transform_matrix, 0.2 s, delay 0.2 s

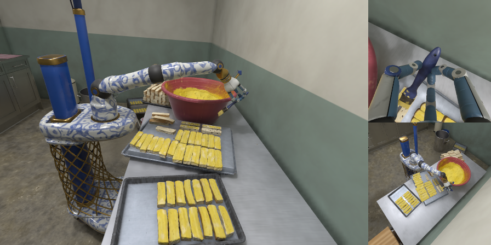R 862 29 1132, 72 8 -69, 1 -99 -10, 16, tips 0 -26 147, 7 8 142, -7 9 142. Base. Camera 455 -985 1489, 7 88 -47, 100 -4 7
matrix: 0.696 0.011 0.718 0.862 -0.066 -0.995 0.079 0.029 0.715 -0.102 -0.691 1.132; gripper: 0.016; thumb: 0.000 -0.026 0.147; index: 0.007 0.008 0.142; middle: -0.007 0.009 0.142
base: 0.000 0.000 0.000

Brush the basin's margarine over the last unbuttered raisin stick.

matrix: 0.703 0.271 0.657 0.820 0.119 -0.956 0.267 0.083 0.701 -0.110 -0.705 1.223; gripper: 0.001; thumb: 0.000 0.010 0.125; index: 0.007 -0.013 0.135; middle: -0.007 -0.013 0.135
